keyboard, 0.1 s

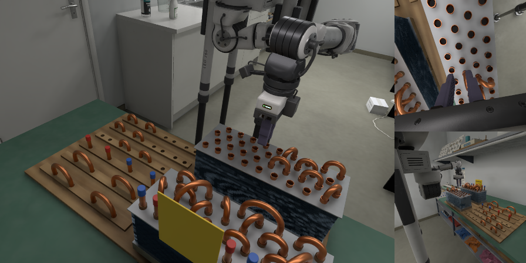R 183 349 466, 1 100 0, 55 0 84, 22. Base. Camera 596, 4 59 80, 100 -7 0

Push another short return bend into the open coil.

> a21 f4 w10
